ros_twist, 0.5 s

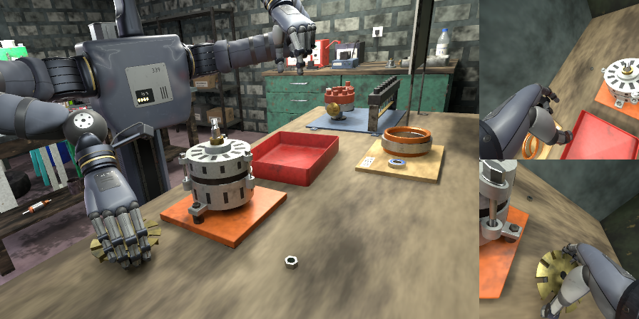R 512 -242 27, 3 0 -100, 100 -9 3, 96, tips 15 -17 119, 21 108 122, 4 106 125, -13 105 122, -28 104 102. L 512 179 274, 0 0 -100, -97 25 0, 45, tips 15 -6 125, 15 -87 125, 6 -44 74, -10 -40 66, -21 -39 60. Camera 1002 -344 345, -75 55 -37, 62 78 -9

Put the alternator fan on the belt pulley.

right_twist: {linear: {x: 0.000, y: -0.001, z: -0.029}, angular: {x: 0.00, y: 0.00, z: 0.00}}
right_gripper: {position: 0.095}
right_thumb: {thumb_x: 0.003, thumb_y: -0.013, thumb_z: -0.003}
right_index: {index_x: 0.003, index_y: 0.015, index_z: -0.005}
right_middle: {middle_x: -0.001, middle_y: 0.016, middle_z: -0.004}
right_ring: {ring_x: -0.002, ring_y: 0.013, ring_z: -0.003}
right_little: {little_x: 0.000, little_y: 0.002, little_z: -0.002}
left_twist: {linear: {x: 0.000, y: 0.000, z: 0.000}, angular: {x: 0.00, y: 0.00, z: 0.00}}
left_gripper: {position: 0.045}
left_thumb: {thumb_x: 0.000, thumb_y: 0.000, thumb_z: 0.000}
left_index: {index_x: 0.000, index_y: 0.000, index_z: 0.000}
left_middle: {middle_x: 0.000, middle_y: 0.000, middle_z: 0.000}
left_ring: {ring_x: 0.000, ring_y: 0.000, ring_z: 0.000}
left_little: {little_x: 0.000, little_y: 0.000, little_z: 0.000}
